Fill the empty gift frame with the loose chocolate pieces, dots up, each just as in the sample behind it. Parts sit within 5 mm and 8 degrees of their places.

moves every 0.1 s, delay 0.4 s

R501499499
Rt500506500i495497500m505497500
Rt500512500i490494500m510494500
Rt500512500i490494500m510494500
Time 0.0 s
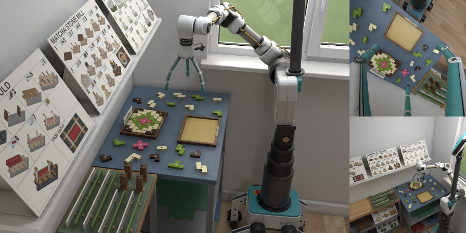C534 R510753695500600500487500401175t500404700i583548700m417548700e561697769

Rt500511500i491495500m509495500
Rt500511500i490495500m510495500
Rt500511500i491495500m509495500
Rt500511500i491495500m509495500
Rt500511500i491494500m509494500
Rt500511500i491494500m509494500
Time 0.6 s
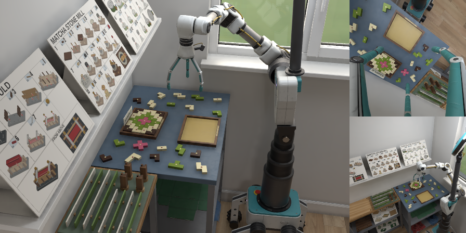C534 R510753695500600500487500401154t500417700i572542700m428542700e561697769

Rt500511500i490494500m510494500
R502499498t500511500i490495500m510495500
R502498497t500511500i490495500m510495500
Rt500512500i490494500m510494500
Rt500512500i490494500m510494500
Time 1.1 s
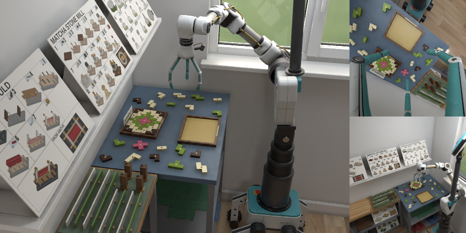C534 R510753695500600500487500401114t500437700i556532700m444532700e561697769

R502499498t500512500i490494500m510494500
Rt500512500i489494500m511494500
Rt500512500i489494500m511494500
Rt500506500i489494500m511494500
Rt500505500i495497500m505497500
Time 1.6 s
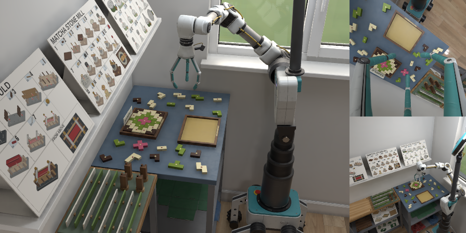C534 R510753695500600500487500401077t500457700i540523700m460523700e561697769

Rt500503499i498499499m502499499
R501497499t500509498i492495498m508495498e497503501
R502493499t500501500i499499500m501499500e491508502
R502486499t500498501e488509503
R502480499i503502501m497502501e486507502
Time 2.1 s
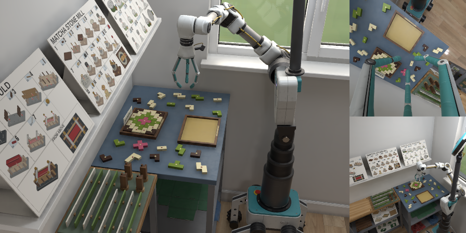C534 R510753695500600500487500401043t500472700i524514700m476514700e561697769

R502473498e488501500
R502467498e490496497
R502464498e492492495
R501464499e494489494
R501468499e495487495
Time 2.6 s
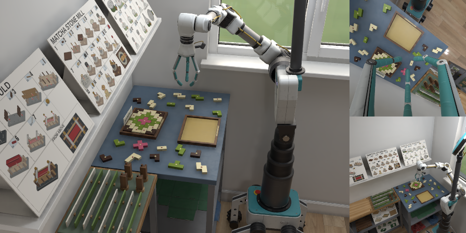C534 R510750695500600499487499401039t500474700i523513700m477513700e559699770

R501470499e496485496
R501471498e496484496
R501470498e497482496
R500471498e497482496
R500470499e497481496
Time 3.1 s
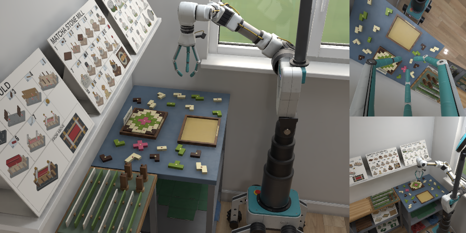C534 R510738695500600499487499401039t500474700i523513700m477513700e556695768

R500469499e497481496
R501470499e497481497
R501469498e497481497
R501470498e497480497
R501469498e497480496
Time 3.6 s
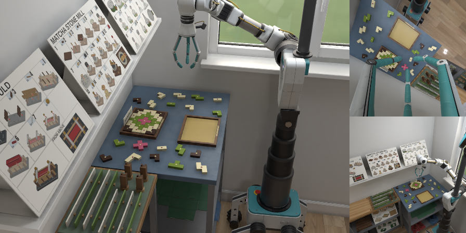C534 R510726695500600499487499401039t500474700i523513700m477513700e555688767

R501471499e497481497
R501472499e497481497
R501473499e497480498
R501471499e498477498
R501471498e499475499
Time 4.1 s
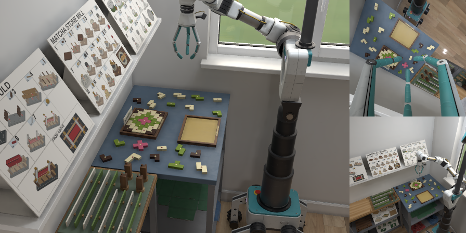C534 R510715695500600499487499401039t500474700i523513700m477513700e554680766

R501471498e499474499
R501473498e499473500
R501475499e499474502
R501480499e499478502
R501486499e499486502
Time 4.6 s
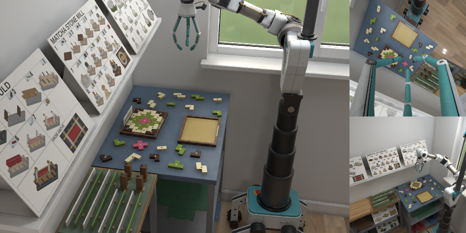C534 R510704695500600500487500401039t500474700i523513700m477513700e553672765

hold
hold
R502498498
hold
hold
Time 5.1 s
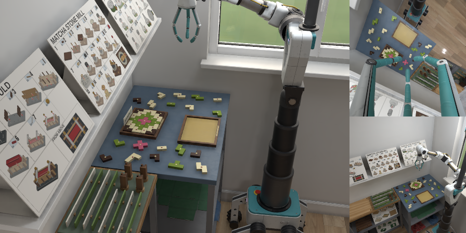C534 R510696695500600500487500401039t500474700i523513700m477513700e553663766

hold
hold
B500500502
B501501507
B502503516
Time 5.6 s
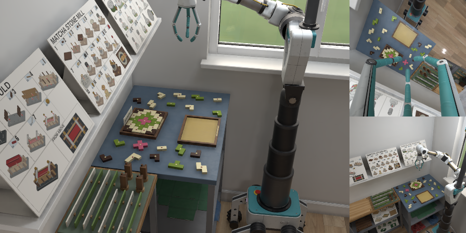C534 R510695695500600500487500401039t500474700i523513700m477513700e553662766

B502505525
B503507534
B503508542
B504509550
B505510557
B506512564
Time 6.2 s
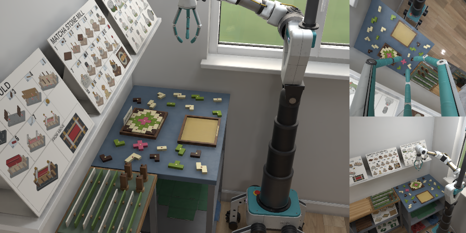C534 R510695691500600499490499401039t500474700i523513700m477513700e550662761

B506513570
B506514575
B506515580
B506516583
B507516586
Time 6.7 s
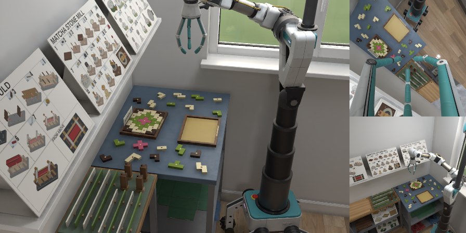C534 R513695661500600500509500400039t500474700i523513700m477513700e540662739

B507516587
B507516588
B507516588
B507516587
B507516585
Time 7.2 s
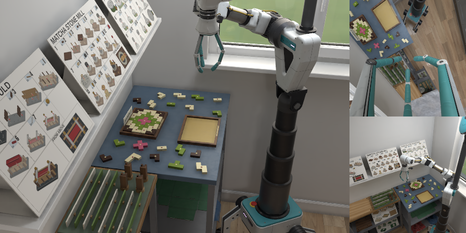C534 R528695619501600500537500407039t500474700i523513700m477513700e532662702

B506515582
B506515578
B506514574
B506513568
B505511562
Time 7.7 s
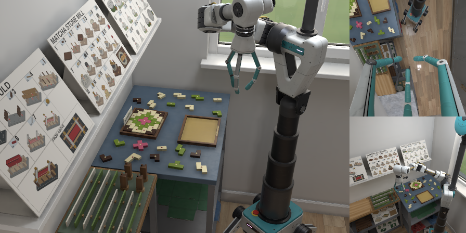C534 R557695581501600500563500423039t500474700i523513700m477513700e535662661

B504510555
B504508548
B503507540
R501499501 B503506531
B502504522
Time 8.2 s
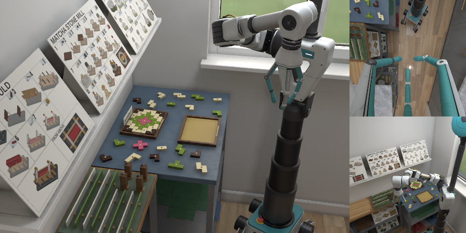C534 R589695558500600500581500441039t500474700i523513700m477513700e547662629

B501502513
hold
hold
hold
hold
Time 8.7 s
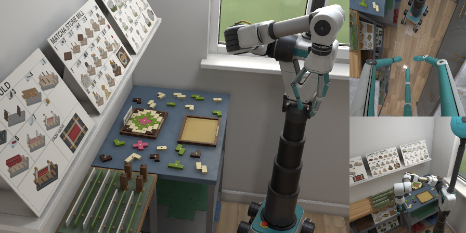C534 R606695549500600500588500452039t500474700i523513700m477513700e556662615

hold
hold
hold
hold
R503501499
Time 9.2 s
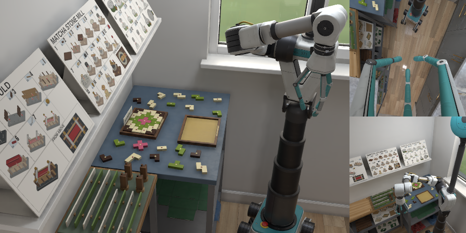C534 R608695549501600500588500453039t500474700i523513700m477513700e556662614

R505503498499501499500
R507506495498501497500
R510509493497501495500
R512511490496502494500
R515514488495502492500e494520494
R517516486495503491500e494525493
R520518484494504489500e492529493
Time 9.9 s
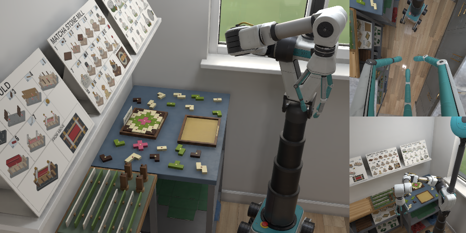C534 R609696548502600499588498453039t500474700i523513700m477513700e556663613

R522519481493504487500e491533493
R524520480493505485500e490536494
R527520479492505484500e491537494
R529519478491506482500e490541495
R530517477491507480500e489546497
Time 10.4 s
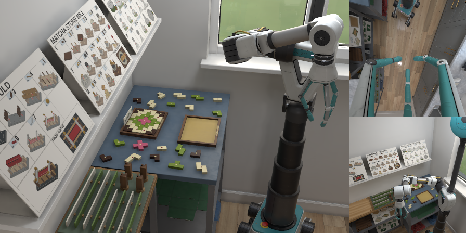C534 R615702542513599493585485450039t500474700i522513700m477513700e554670612

R531515476490508477500e488549498
R531512476490509475500e488554500
R531509477490509473500
R530504478489510471500e491560503
R527499479489511470500e492565507
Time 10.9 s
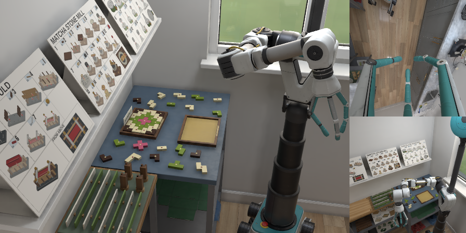C534 R625709534531593482577464447039t500474700i522513700m477513700e551684609

R522493480489512468500e494567509
R516486481489512466500e495568513
R510482484489512464500e495570518
R503477487488513462500e497572522
R493472491487513461500e499574527
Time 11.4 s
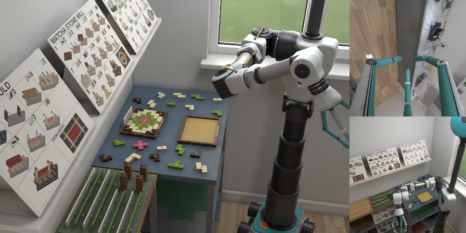C534 R637711523556575465553435446039t500474700i522513700m477513700e547704610

R482467495487514460500e502574531
R469462499486515458500e505574536
R454456500484517456500e508572539
R437450499482519454500e511567540
R424446500479520454500e513558537
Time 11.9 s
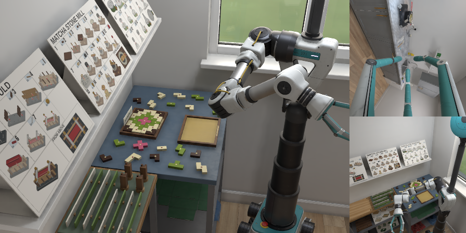C534 R641700515576532443503411454039t500474700i523513700m477513700e546730616

R416446505477519456500e515549533
R415449516474517460500e517543531
R420455530471513464500e518539529
R429463546469509469500e520537529
R442472560467504475500e521535529
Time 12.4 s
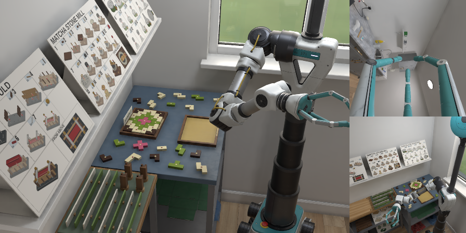C534 R619679513563477426445419479039t500474700i523513700m477513700e549755629

R457482573466500481500e522534530
R471494582465497489500e521532531
R481508590465497497500e522532535
R481525593467504507500e521533543
R470543590471517517500e519534554
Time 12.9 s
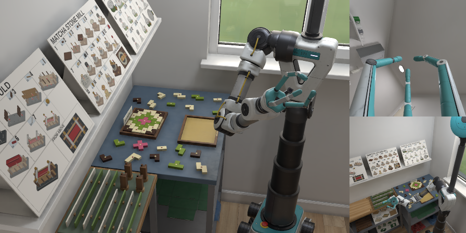C534 R590662525534433434417446512039t500474700i523513700m477513700e554770641

R458559581477532525500e516532564
R451571570484543531500e513529571
R453580560491547536500e512524575
R459588551497547540500e512520576
R466595544504544544500e512514577
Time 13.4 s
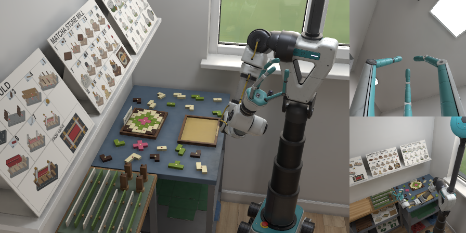C534 R579664560531411466416458534039t500474700i523513700m477513700e562783656

R469603540510540546500e512509577
R470610538516536547500e511504577
R469616541522531547500e511499576
R466620546527526546500e510494575
R462621553531521545500e509489573
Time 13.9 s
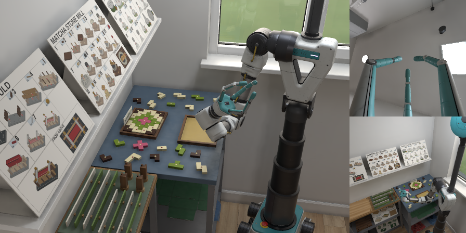C534 R562698584549429450481435574039t500474700i523513700m477513700e568792684

R458620563535517542500e508485571
R455617574538514539500e507481568
R453610586540512535500e507478565
R452601596542510532500e507476562
R452590605543508528500e506474558
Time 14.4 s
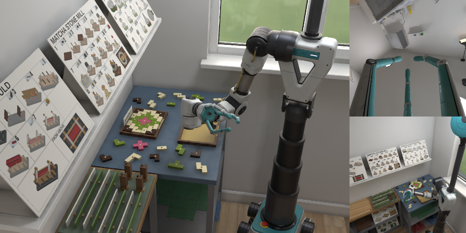C534 R549746598551482416549426545039t500474700i523513700m477513700e574793713

R453577612543507525500e505472554
R456564617542506521500e504470550
R459551620541505518500e503470546
R463538619539505515500e503470542
R467526616537505513500e502471538
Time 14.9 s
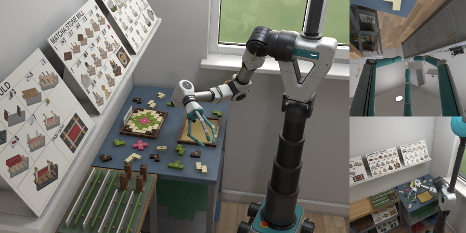C534 R532787628534540415580440504039t500474700i523513700m477513700e578785737

R471516610535505511500e501472534
R476507603533505509500e501473531
R480500595530505507500e500475527
R484494586527505506500e500476523
R487490576523505505500e499479519
